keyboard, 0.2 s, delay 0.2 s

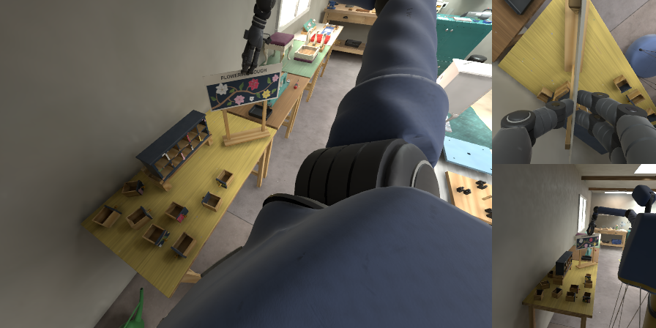R -4 378 875, -31 95 -10, 30 0 -95, 0, tips 0 -10 176, 15 10 177, -15 10 178. Base. Camera 865, 0 80 60, 100 0 0

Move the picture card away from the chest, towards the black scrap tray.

> a3 f3 w26 e6
